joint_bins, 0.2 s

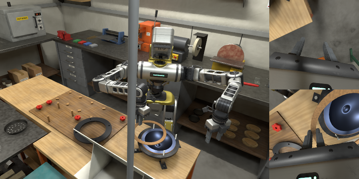R joints 92 27 -79 93 -87 102 -72, 452 -88 118, -1 0 -100, 66 76 -1, 13. L joints 113 45 -113 78 -73 87 -125, 520 300 119, 0 0 -100, -44 90 0, 56. Torso joints 381. Base. Camera 1289 -15 823, -86 -11 -51, -14 99 3

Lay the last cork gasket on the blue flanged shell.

130 105 126 101 124 127 91 0 128 128 128 128 128 128 128 129 128 128 128 128
